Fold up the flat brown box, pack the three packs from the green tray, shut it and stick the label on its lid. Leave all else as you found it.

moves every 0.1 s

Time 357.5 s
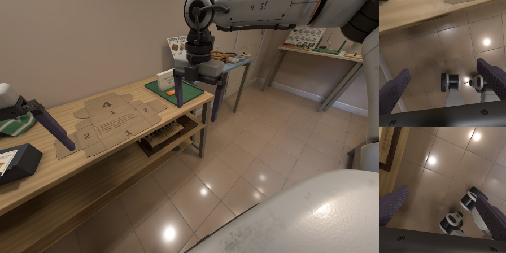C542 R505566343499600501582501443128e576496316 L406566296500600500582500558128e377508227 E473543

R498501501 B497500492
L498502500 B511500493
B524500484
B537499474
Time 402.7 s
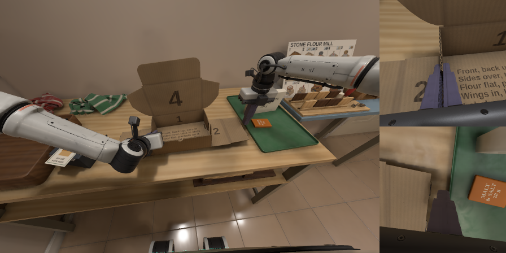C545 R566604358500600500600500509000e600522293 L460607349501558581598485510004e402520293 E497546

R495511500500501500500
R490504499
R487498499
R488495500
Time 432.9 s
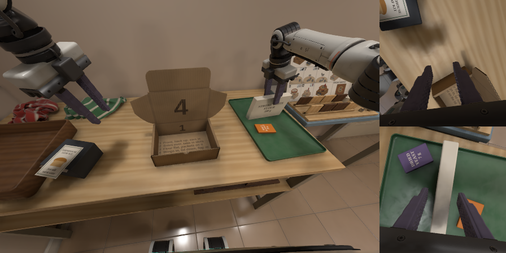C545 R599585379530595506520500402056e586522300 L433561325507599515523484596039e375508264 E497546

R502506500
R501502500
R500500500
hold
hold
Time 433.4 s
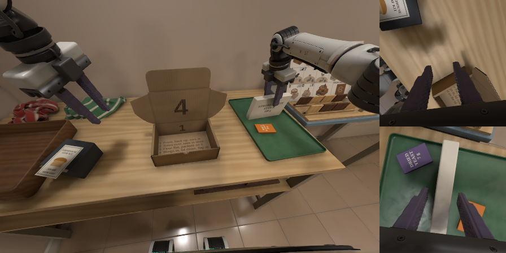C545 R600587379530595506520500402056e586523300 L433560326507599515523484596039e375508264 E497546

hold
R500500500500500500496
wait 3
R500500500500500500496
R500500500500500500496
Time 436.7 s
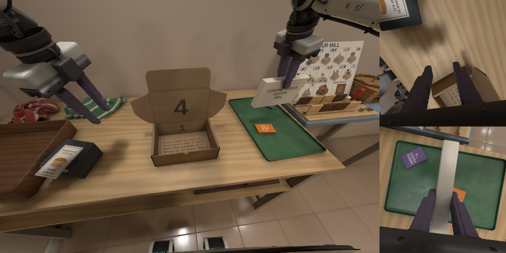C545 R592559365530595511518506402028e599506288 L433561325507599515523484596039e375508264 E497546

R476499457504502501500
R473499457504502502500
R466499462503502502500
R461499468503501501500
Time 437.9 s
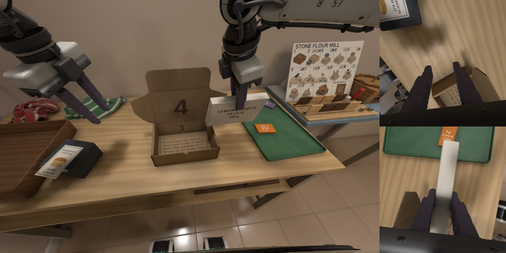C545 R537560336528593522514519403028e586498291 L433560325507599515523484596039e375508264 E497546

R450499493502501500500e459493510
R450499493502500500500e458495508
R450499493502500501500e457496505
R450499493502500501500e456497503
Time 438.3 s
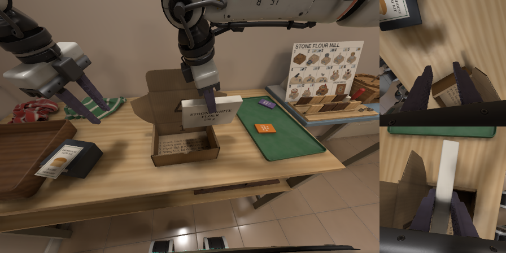C545 R515560334528593524512521403028e567496295 L433560325507599515523484596039e375508264 E497546

R451499493503500501500e457499501
R457500494e460500499
R469499496
R482499497501500500500
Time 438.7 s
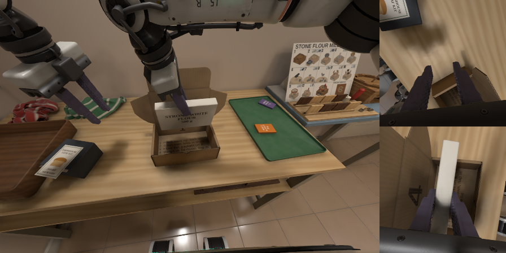C545 R496560332528592526512523404028e550496296 L433560325507599515523484596039e375508264 E497546

R492499498
hold
hold
R501500500501500500500
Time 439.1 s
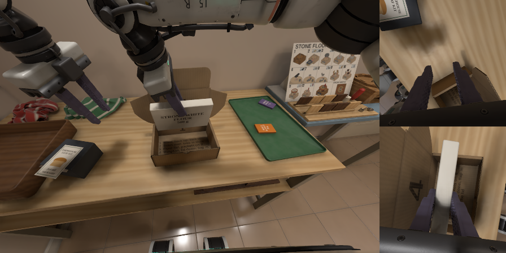C545 R494561331528592526512524404028e548496296 L433560325507599515523484596039e375508264 E497546

R500508500504500501500
R500518501508500501500
R500527501511500501500
R500533500513500502500
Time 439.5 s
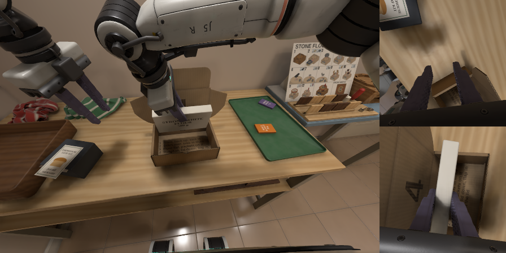C545 R494569332527589537512535407028e550498296 L433560325507599515523484596039e375508264 E497546

R500534500513500502500
R500532500512500502500
R500526499510500501500
R500520499508500501500
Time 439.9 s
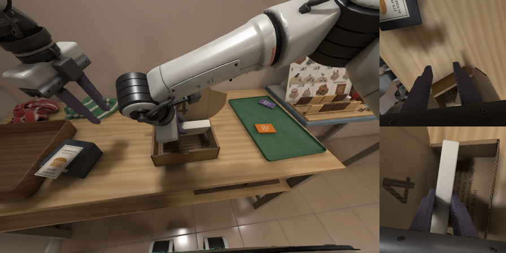C545 R494583332524581553511552415028e548501298 L433560325507599515523484596039e375508264 E497546

R500515499506500501500
R500511499504500501500
R500505499
hold
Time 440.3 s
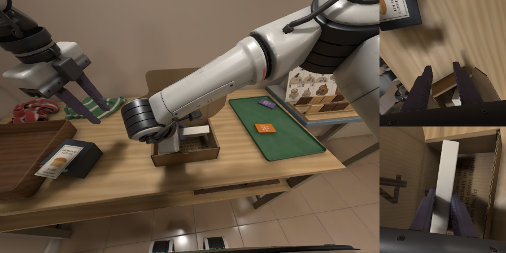C545 R494589332523579557510557418028e546504299 L433560325507599515523484596039e375508264 E497546

hold
R500498500501500500500
hold
R500499500501500500540
R500499500501500500540
R500499500501500499540
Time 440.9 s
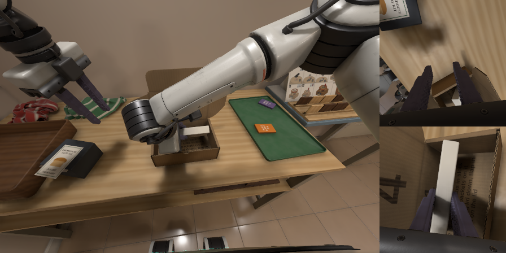C545 R494589332523578558510557418028e546504299 L433560325507599515523484596039e375508264 E497546

R500498500501500499540
R500498499500500500540
R500500499500500500540
R500500500500500500532
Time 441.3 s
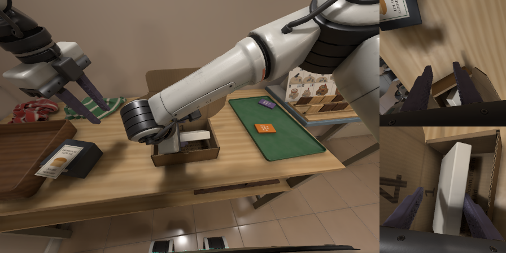C545 R494589332524578558510557419085e546503299 L433560326507599515523484596039e375508264 E497546

hold
R500500500
hold
R501502501498500500500
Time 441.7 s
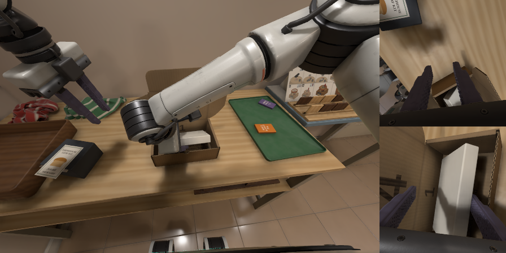C545 R494589332524578558510557418101e546503299 L433560326507599515523484596039e375508264 E497546

R503507503495500499500
R504512503490500498500
R504517501485500498500
R502519499481500498500
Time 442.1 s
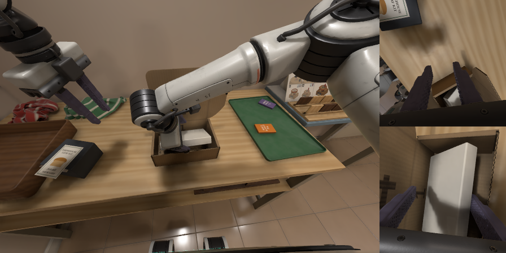C545 R496595332526587542511541409101e548507301 L433560326507599515523484596039e375508264 E497546

R501520497479500497500
R499518494480500497500
R498512493482500497500
R498506494486500498500
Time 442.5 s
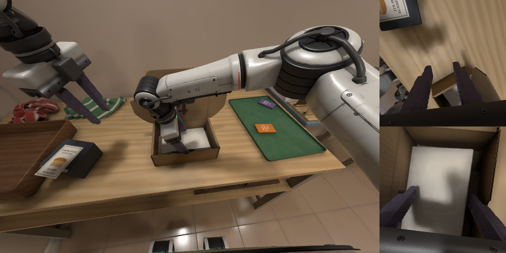C545 R495601330529594515512511401100e546516303 L433560325507599515523484596039e375508264 E497546

R498500496491500499500
R499498497495500499500
hold
R499495499
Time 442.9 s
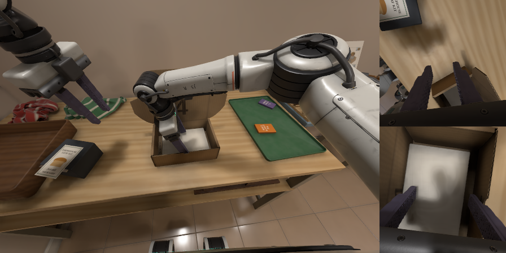C545 R495601329530595508512505401100e544519303 L433560325507599515523484596039e375508264 E497546

R497486499
R498474499
R502465500
R515466501500500501500
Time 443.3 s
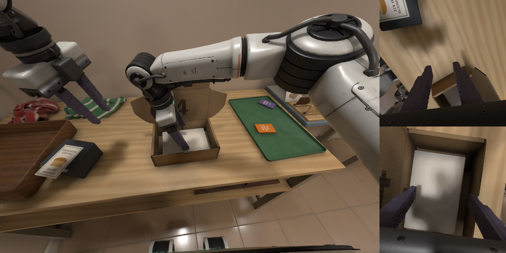C545 R495589329530595509512505401100e545513302 L433560326507599515523484596039e375508264 E497546

R532475502500500502500
R544485502499501502500
R548492502499501502500e550490497
R549494503499501502500e550491493
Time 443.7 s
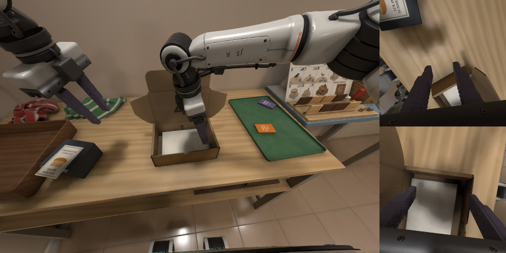C545 R515583330526596508511505401100e564507301 L433561326507599515523484596039e375508264 E497546

R550494503499502502500
R550494503499502502500
R549494503499501502500
R549494504499501502500
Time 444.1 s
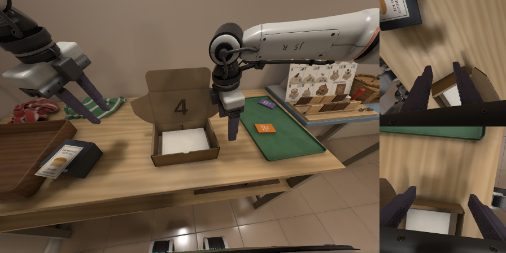C545 R536580330522597507509505401100e586506295 L433560325507599515523484596039e375508264 E497546

R549495506499501503500
R549497509498502503500
R548499513498502504500
R546500517499502504500
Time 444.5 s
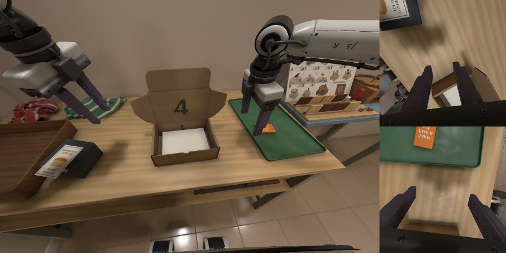C545 R558579335516599504506503400100e604510286 L433560326507599515523484596039e375508264 E497546

R544502520499502505500e521506485
R542503523498502505500e516507488
R542503525499503506500e512509492
R542505525499503506500
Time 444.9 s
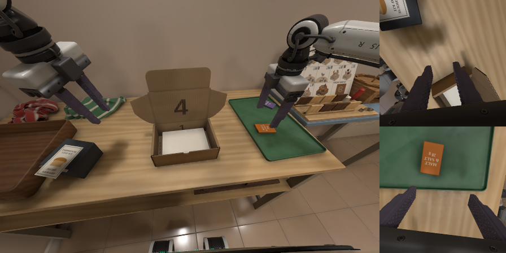C545 R577580344507600502502501400100e612514280 L433560325507599515523484596039e375508264 E497546

R541506525499503506500
R535514522499502505500
R525527516500501503500
R515530510500501501500
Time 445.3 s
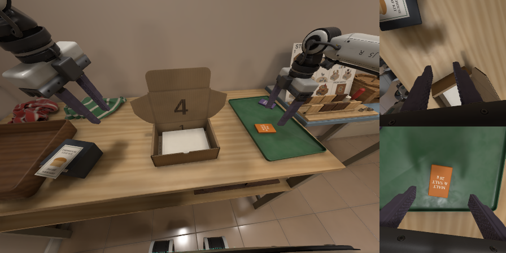C545 R591588352500600500499500400100e613519280 L433560325507599515523484596039e375508264 E497546

R506524504
R500514501
R499506500
hold
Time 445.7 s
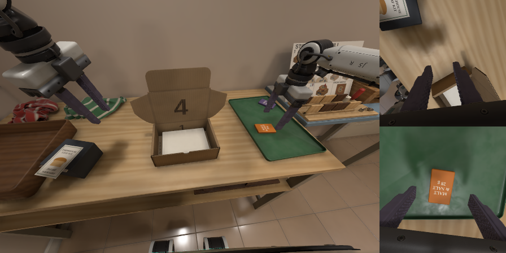C545 R592594353500600500499500400100e613522281 L433560326507599515523484596039e375508264 E497546

hold
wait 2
R500510501500500500472
R499521502
R499528502500499500500
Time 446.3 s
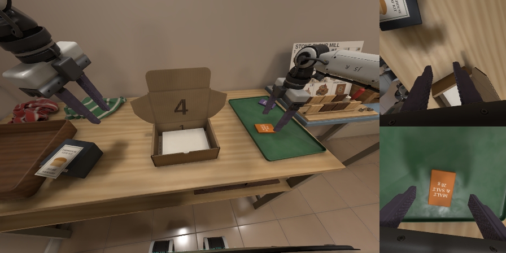C545 R592598353500600500499500400100e613524282 L433560326507599515523484596039e375508264 E497546

R499529502
R499525501
R500519500
R500510500
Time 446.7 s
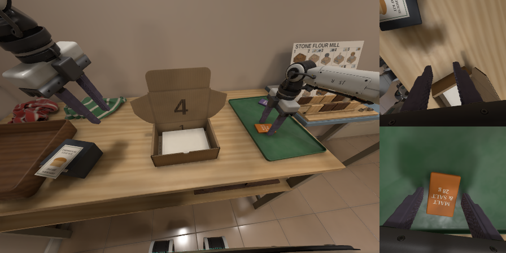C545 R591609354500600500500500400072e613528283 L433560325507599515523484596039e375508264 E497546

hold
R500500500
hold
R500500500500500500497
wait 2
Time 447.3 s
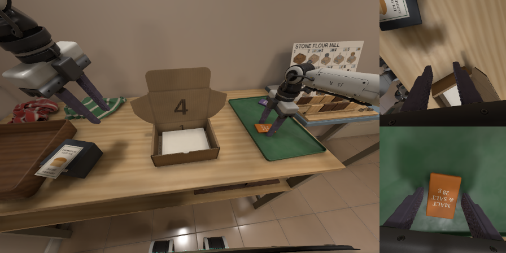C545 R591610354500600500500500400072e613529283 L433560326507599515523484596039e375508264 E497546

hold
R500500500500500500497
hold
R500500500500500500497
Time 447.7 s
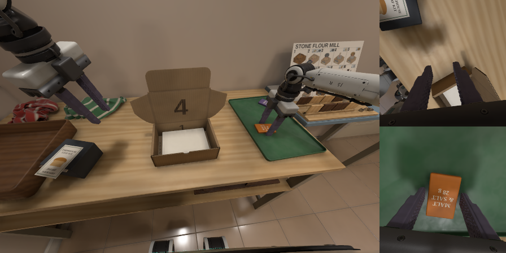C545 R591610354500600500500500400066e612529283 L433560326507599515523484596039e375508264 E497546

hold
R500500500500500500497
hold
R500500500500500500497
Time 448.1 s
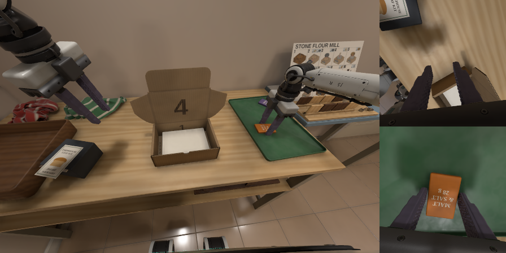C545 R591610354500600500500500400060e612529283 L433560326507599515523484596039e375508264 E497546

hold
R500500500500500500497
hold
R500500500500500500497
hold
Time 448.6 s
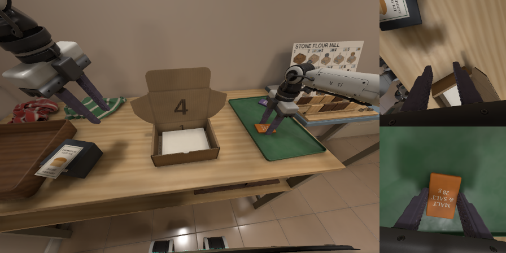C545 R591610354500600500500500400055e612529283 L433560326507599515523484596039e375508264 E497546

R500498500
R500489500
R500477500e501487497
R499464499
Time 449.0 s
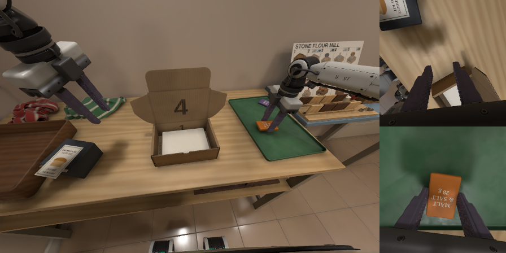C545 R591603354500600500500500400054e613526283 L433560326507599515523484596039e375508264 E497546

R497454498
R487454492500499500500
R476461485500498500500
R466474478500497500500
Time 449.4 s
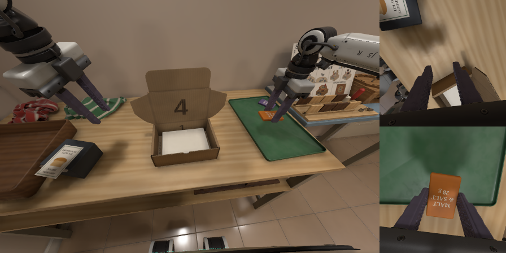C545 R584585349500600501502501400054e614519280 L433561326507599515523484596039e375508264 E497546

R460485474500497500500
R458492472500497500500
R456494473501497501500e497491500
R454495475501497501500
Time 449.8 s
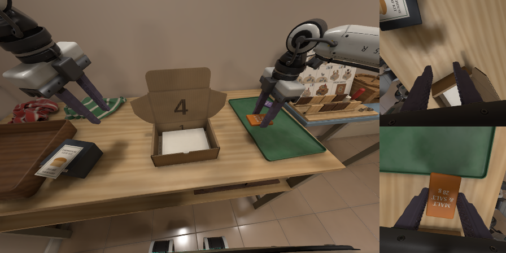C545 R564581338500600503507503400054e614515279 L433560325507599515523484596039e375508264 E497546

R453495477500497501500
R451497482
R450499486500498500500
R449502489
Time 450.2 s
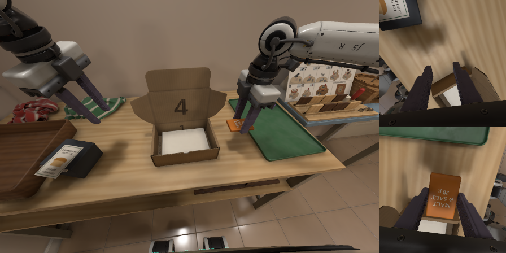C545 R543580331501600503510503401054e606512285 L433560326507599515523484596039e375508264 E497546

R448503492500499501500e468492520
R448503494
R448503495
R448504496
